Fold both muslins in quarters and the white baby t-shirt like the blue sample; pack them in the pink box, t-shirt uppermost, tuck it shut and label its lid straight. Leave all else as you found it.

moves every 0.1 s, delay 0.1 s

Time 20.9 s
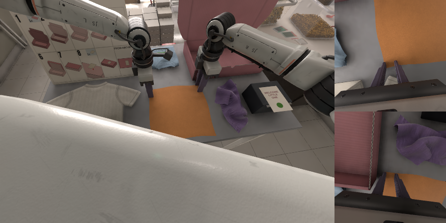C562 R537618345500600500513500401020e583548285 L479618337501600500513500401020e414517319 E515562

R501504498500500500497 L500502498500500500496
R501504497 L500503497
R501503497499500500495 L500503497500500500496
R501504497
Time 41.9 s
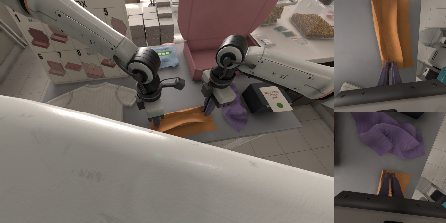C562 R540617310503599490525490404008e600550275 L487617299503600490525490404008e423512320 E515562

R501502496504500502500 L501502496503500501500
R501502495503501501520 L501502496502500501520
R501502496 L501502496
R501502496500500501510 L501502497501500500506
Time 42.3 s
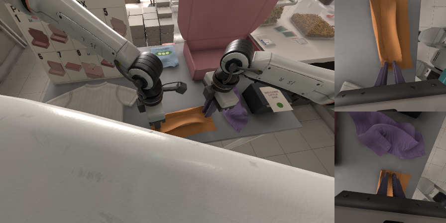C562 R540617309501600496525496403028e603550272 L488617297501600495525495403028e426511320 E515562

R502502496500500501500 L501502496
R502502496500500500506 L501502496500500500507
R501502495500500500500 L501502495
R501502495500500500506 L500502495500500500506
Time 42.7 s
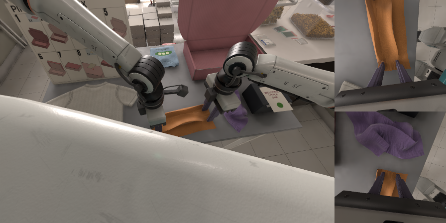C562 R541617308500600497525497403041e605551271 L488617296501600497525497403041e427511320 E515562

R501502495 L501502495
R501502496500500500507 L501502496500500500507
R501502496 L501502495
R501502496 L501502496
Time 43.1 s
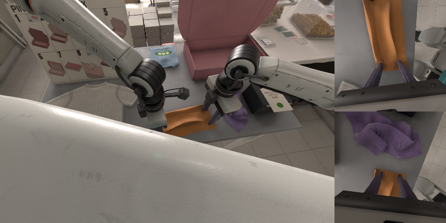C562 R541617306500600498525498403054e606551270 L488618294501600498525498403054e429510321 E515562

hold
hold
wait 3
R501498499499499500496 L499498499499500500495
R500494500500498500500 L499494500499502501500
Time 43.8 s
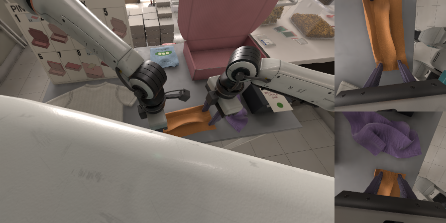C562 R541617305500600498525498403054e606551269 L489617294501600498525498403054e429510320 E515562

R499489503501496500500 L499488503500504501500
R499486504501494500500 L498485504501505500500
R499488504500492500500 L498489504501508500500
R499493504500490500500 L498494504500510500500
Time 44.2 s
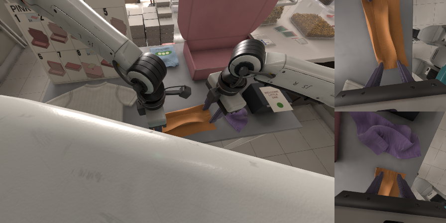C562 R541612306500600499532499405050e606548270 L488612295500600499518499402049e427507319 E515562

R500497505500488500500 L498497504500512500500
R499498506500486500500 L498498504500514500500e498497498
R499498506500484500500 L498498504500516500500
R499498506500483500500 L498498504500517500500
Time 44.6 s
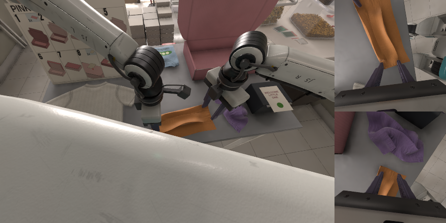C562 R540611309500600499550499414050e605547271 L487611297500600499498499400049e425506318 E515562

R499499506500484500500 L499498505500517500500
R499499506500484500500 L499499505500517500500
R499499505500483500500 L498499504500516500500
R499499505500483500500 L498499503500516500500
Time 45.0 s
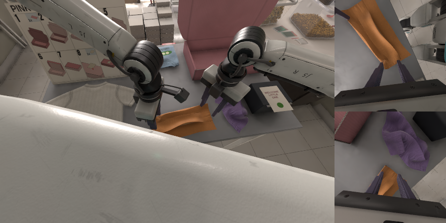C562 R540610311500600499571499429050e604545273 L486610299500600499472499404049e423507318 E515562

R499499505500483500500 L499499503500517500500
R499499505500483500500 L499499503500517500500
R499499505500483500500 L499499503500517500500e498498499
R499499504500483500500 L499499503500517500500
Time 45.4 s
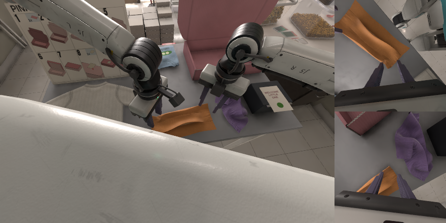C562 R540610313500600499587499450050e603545274 L486610300500600499448499414049e422507318 E515562

R499499504500484501500 L499499502500517500500
R499500504500484501500 L499500502500516500500
R499500503500483500500 L499500502500516500500
R499500502500483500500 L499500502500517500500
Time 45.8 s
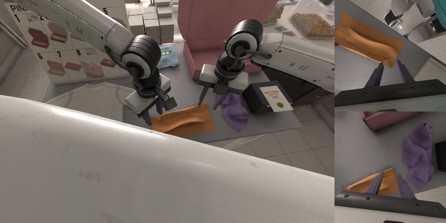C562 R539609315500600499597500474050e602544275 L485609301499600499428499430049e421508318 E515562

R500499502500483500500 L499500501500517500500
R500500502500484500500 L499500501500517499500
R499500502500484500500 L500500501500516499500e499499499
R499500502500485500500 L500500500500515500500
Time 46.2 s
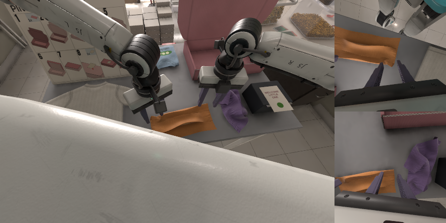C562 R539609316500600499600500500050e601543275 L485609302500600499413500452049e419508318 E515562

R500500501501487500500 L500500500500513500500
R500500500501489500500 L500500500500511500500
R500500500500492500500 L500500500500508500500
R500500500500494500500 L500500500500506500500
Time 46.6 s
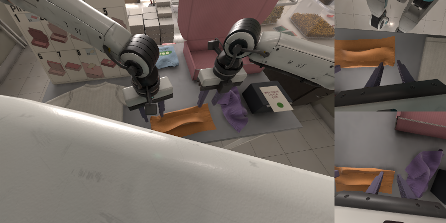C562 R539609316500600500598500519050e601543275 L485609302500600499405500469049e420509318 E515562

R500500500500496500500 L500500501500504500500
R500500500500497500500 L500500500500503500500
L500500500
hold
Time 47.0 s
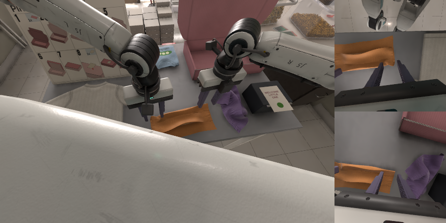C562 R539609316500600500597500525050e601543275 L485609302500600499403500475049e419509318 E515562

hold
R499502502500500500496 L500502502500500500496
R498505503500500501500 L500505504500500499500
R498509503499500502500 L499509505501500498500
R497511503499500502500 L500511505501500498500
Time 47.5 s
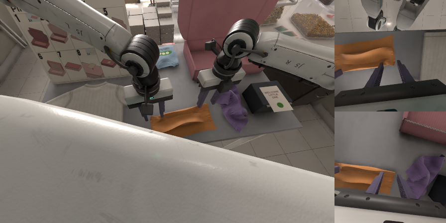C562 R538611317499600499597501525050e601544275 L485611303501600499403501475045e418510318 E515562

R497512502500500502500 L500512503
R499512501 L500512501501500499500
R500510501 L500510500
R500507500 L500507500
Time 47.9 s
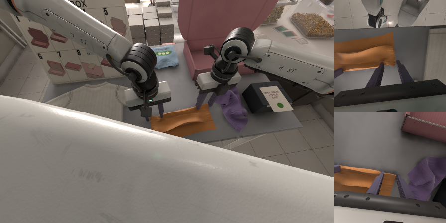C562 R538616318497600499597503525046e601547275 L485616304503600501403503475045e419513319 E515562

R500504500
L500501500
hold
hold
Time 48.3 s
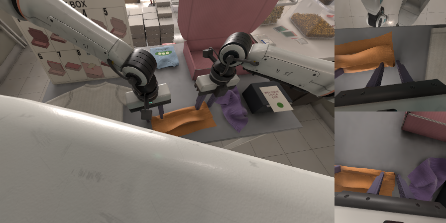C562 R537617318497600499597503525046e601547275 L485617304503600501403503475045e419514319 E515562

hold
R500501500
R500502500 L500502500
R500504500 L500503500
R500504500 L500503500
R500505500 L500503500
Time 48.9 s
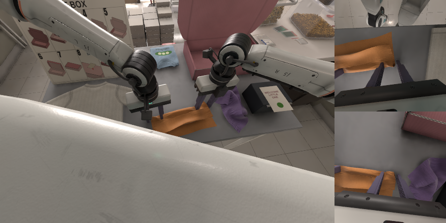C562 R538618318497600499597503525046e601548275 L485618304503600501403503475045e419514320 E515562

R500504500
hold
hold
hold
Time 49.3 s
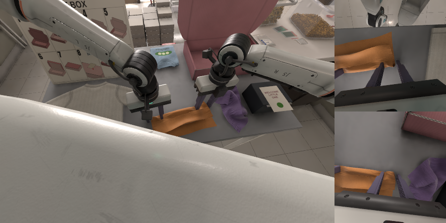C562 R538618318497600499597503525046e600548275 L485618304503600501403503475045e419514320 E515562

R500503500
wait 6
R500503500499500501496 L501503501500500499496
R499503500
R498503499500500501492 L502503501500500499492
R497503499 L503503501
